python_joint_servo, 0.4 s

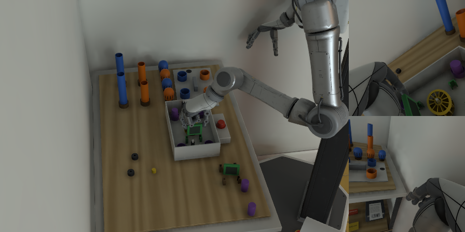R joints -42 19 -27 131 -4 -44 35, 274 -204 900, 5 33 -94, 99 -11 1, 104, tips 9 -10 133, 25 112 135, 7 113 135, -11 113 131. L joints -23 19 -17 122 -18 -71 55, 374 351 905, 0 0 -100, -83 -55 0, 32, tips 13 -16 134, 16 -81 135, 7 -48 68, -11 -47 60. Torso joints 938. Base. Camera -49 1509 2079, 29 -68 -68, -92 -39 -1
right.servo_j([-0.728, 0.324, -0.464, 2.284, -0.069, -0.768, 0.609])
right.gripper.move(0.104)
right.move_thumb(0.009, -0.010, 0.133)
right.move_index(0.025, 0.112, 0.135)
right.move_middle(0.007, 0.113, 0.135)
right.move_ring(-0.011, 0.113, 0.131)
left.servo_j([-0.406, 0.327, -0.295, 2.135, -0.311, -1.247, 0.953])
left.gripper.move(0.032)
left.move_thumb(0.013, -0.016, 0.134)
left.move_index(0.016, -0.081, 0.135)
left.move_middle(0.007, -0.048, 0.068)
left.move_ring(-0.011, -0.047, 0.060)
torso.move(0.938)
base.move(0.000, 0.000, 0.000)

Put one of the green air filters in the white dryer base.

left.servo_j([-0.394, 0.319, -0.306, 2.077, -0.335, -1.223, 0.955])
left.gripper.move(0.017)
left.move_thumb(0.013, -0.033, 0.131)
left.move_index(0.018, -0.064, 0.132)
left.move_ring(-0.011, -0.046, 0.060)
